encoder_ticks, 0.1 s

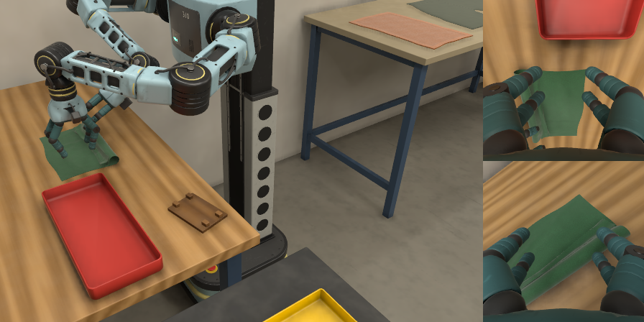R joints 104 -3 -115 110 57 -98 -115, 445 10 82, 74 -27 -62, -51 -82 -26, 80, tips 19 -48 131, 19 48 131, -19 48 131, -19 -49 131. L joints 80 38 -73 88 82 -100 -133, 527 182 101, 0 0 -100, 100 -1 0, 51, tips 19 34 131, 19 -33 131, -19 -33 131, -19 34 131. Torso joints 678. Base. Camera 706 1212 685, -46 -70 -55, -84 55 0
3230,2012,744,3297,2695,930,740,80,19,-48,131,19,48,131,-19,48,131,-19,-49,131,2960,2483,1212,3045,2976,913,536,51,19,34,131,19,-33,131,-19,-33,131,-19,34,131,678,0,0,2048

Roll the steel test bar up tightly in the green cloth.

3247,1963,684,3312,2626,926,719,80,19,-49,131,19,48,131,-19,48,131,-19,-48,131,2960,2483,1212,3045,2976,913,537,52,19,34,131,19,-34,131,-19,-34,131,-19,34,131,678,0,0,2048
